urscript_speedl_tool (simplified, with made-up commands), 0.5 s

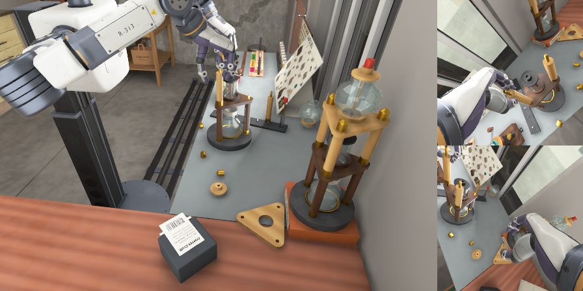R -7 286 670, 1 100 0, 89 -1 45, 45, tips 15 17 124, 24 77 126, 7 76 126, -10 40 66, -22 39 59. L 17 357 1045, 0 100 0, -92 0 39, 18, tips 15 -31 124, 24 -64 125, 6 -63 125, -10 -42 56, -22 -42 51. Base. Camera 710, 0 61 79, 100 0 0

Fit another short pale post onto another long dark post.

right: speedl(in_tool([0.000, 0.000, 0.000, 0.00, 0.00, 0.00]), a=5)
right: rq_move(137)
right: set_thumb([0.000, 0.000, 0.000])
right: set_index([0.000, 0.000, 0.000])
right: set_middle([0.000, 0.000, 0.000])
right: set_ring([0.000, 0.000, 0.000])
right: set_little([0.000, 0.000, 0.000])
left: speedl(in_tool([0.000, -0.001, 0.022, 0.00, 0.00, 0.00]), a=5)
left: rq_move(248)
left: set_thumb([0.000, 0.000, 0.000])
left: set_index([0.000, 0.000, 0.000])
left: set_middle([0.000, 0.000, 0.000])
left: set_ring([0.000, 0.000, 0.000])
left: set_little([0.000, 0.000, 0.000])
set_base([0.000, 0.000, 0.000])
